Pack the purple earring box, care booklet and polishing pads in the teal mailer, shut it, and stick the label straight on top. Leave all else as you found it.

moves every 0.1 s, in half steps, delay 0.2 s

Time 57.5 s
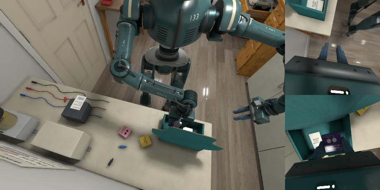C559 R545670304494598480404500527054e479608344 L619660315458590512528500596026e671600377

R500558494
R501568498
R500566500
R500552500
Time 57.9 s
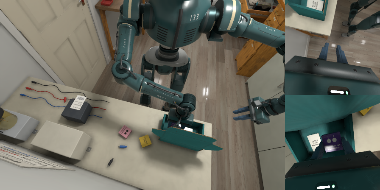C559 R545677303494598480404500527054e480612345 L619660315458590512528500596026e671600377

R500536500
R500522500500500500511
R500512500
R500506500
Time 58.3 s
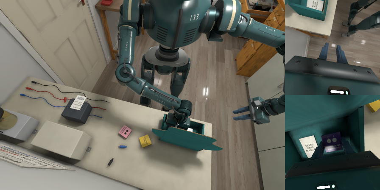C559 R545688303494598480404500527054e482618346 L619659315458590512528500596026e671600377

hold
hold
hold
hold
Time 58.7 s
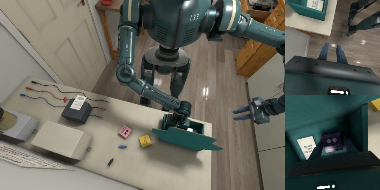C559 R545690303494598480404500527065e483619347 L619659315458590512528500596026e671600377

hold
R500478500500490500500e490482495
R500454500500476500500e480468489
R498424499499460498500e467454487
R490408501500448500509
R475412506500442500500
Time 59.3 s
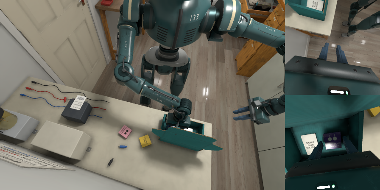C559 R545684303496598480401500516065e481615346 L619660315458590512528500596026e671600377

R460432512502442499500
R438454517502442499500
R421474522502440499500
R406494527502440499500e395486540
